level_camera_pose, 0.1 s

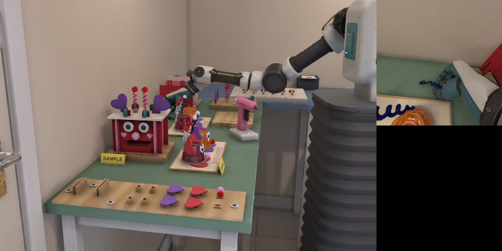R -80 420 1672, -23 86 -46, -91 -2 42, 10, tips 16 30 124, 15 66 126, 6 44 74, -10 40 66, -21 39 59. Base. Camera 434, 0 27 96, 100 0 0
R480605668477586454409498542010t500500500i500500500m500500500r500500500l500500500 B500500500

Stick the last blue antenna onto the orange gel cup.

R480605667477586454409498542003t499505500i501493499m500500499
